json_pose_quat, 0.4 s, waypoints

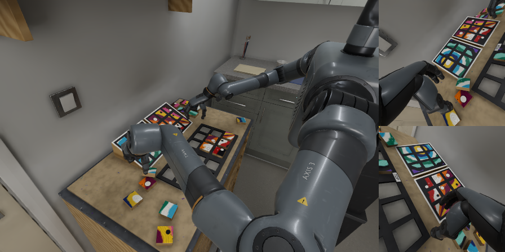R 551 -138 80, 1 0 -100, 89 46 0, 62, tips 17 7 123, 27 86 125, 6 86 125, -13 40 66. L 537 313 147, 0 0 -100, -92 40 0, 62, tips 17 -7 124, 27 -86 125, 6 -86 125, -13 -40 67. Base. Camera 186 631 645, 37 -71 -60, -88 -48 3
{"right": {"position": [0.551, -0.138, 0.080], "rotation": [0.003, 0.517, 0.856, 0.001], "gripper": 0.062, "thumb": [0.017, 0.007, 0.123], "index": [0.027, 0.086, 0.125], "middle": [0.006, 0.086, 0.125], "ring": [-0.013, 0.040, 0.066]}, "left": {"position": [0.537, 0.313, 0.147], "rotation": [0.002, -0.548, 0.836, -0.001], "gripper": 0.062, "thumb": [0.017, -0.007, 0.124], "index": [0.027, -0.086, 0.125], "middle": [0.006, -0.086, 0.125], "ring": [-0.013, -0.040, 0.067]}, "base": [0.000, 0.000, 0.000]}

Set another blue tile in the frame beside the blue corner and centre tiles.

{"right": {"position": [0.600, -0.249, 0.081], "rotation": [0.002, 0.684, 0.729, 0.000], "thumb": [0.017, 0.008, 0.124], "index": [0.027, 0.085, 0.125]}, "left": {"position": [0.538, 0.313, 0.147], "thumb": [0.017, -0.007, 0.123], "middle": [0.006, -0.086, 0.124], "ring": [-0.013, -0.040, 0.066]}}
